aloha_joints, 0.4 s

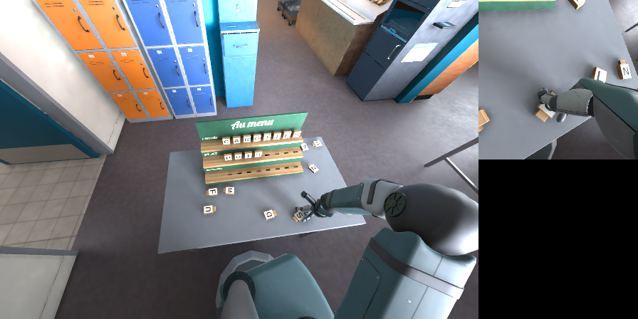R joints -46 46 118 17 31, 307 295 19, -59 -16 -80, 77 20 -61, 0, tips 64 57 104, 21 42 64, 5 41 112. Torso joints 710. Base. Head 70 58. Camera -36 238 828, 18 50 -84, 94 -34 0
[-0.796, 0.801, 2.054, 0.292, 0.539, 0.00, 0.064, 0.057, 0.104, 0.021, 0.042, 0.064, 0.005, 0.041, 0.112, 0.710, 0.000, 0.000, 0.000, 1.220, 1.005]

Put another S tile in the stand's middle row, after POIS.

[-0.801, 0.830, 2.039, 0.276, 0.544, 0.00, 0.064, 0.056, 0.104, 0.021, 0.042, 0.064, 0.005, 0.041, 0.112, 0.710, 0.000, 0.000, 0.000, 1.218, 1.005]
